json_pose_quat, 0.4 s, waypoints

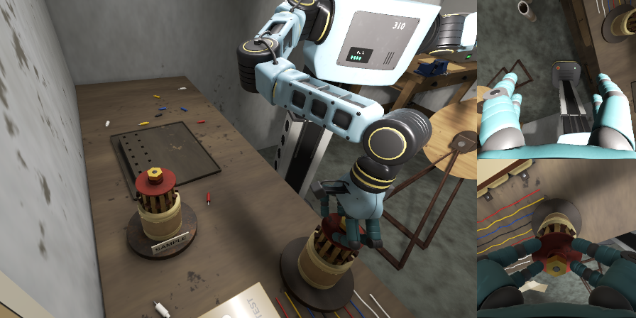R 569 -212 1014, 0 0 -100, -100 -5 0, 37, tips 19 -26 111, 19 27 111, -19 27 111, -19 -26 111. L 421 151 1259, 0 0 -100, 0 -100 0, 112, tips 19 66 131, 19 -66 131, -19 -66 131, -19 66 131. Base. Camera 819 -469 1390, -76 13 -63, 7 99 11
{"right": {"position": [0.569, -0.212, 1.014], "rotation": [0.001, -0.724, 0.690, 0.000], "gripper": 0.037, "thumb": [0.019, -0.026, 0.111], "index": [0.019, 0.027, 0.111], "middle": [-0.019, 0.027, 0.111], "ring": [-0.019, -0.026, 0.111]}, "left": {"position": [0.421, 0.151, 1.259], "rotation": [0.001, 1.000, 0.000, 0.002], "gripper": 0.112, "thumb": [0.019, 0.066, 0.131], "index": [0.019, -0.066, 0.131], "middle": [-0.019, -0.066, 0.131], "ring": [-0.019, 0.066, 0.131]}, "base": [0.000, 0.000, 0.000]}

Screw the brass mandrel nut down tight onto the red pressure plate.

{"right": {"position": [0.584, -0.202, 1.013], "rotation": [-0.001, -0.967, 0.255, 0.001], "thumb": [0.019, -0.027, 0.111], "index": [0.019, 0.027, 0.112], "middle": [-0.019, 0.026, 0.112], "ring": [-0.019, -0.027, 0.111]}}
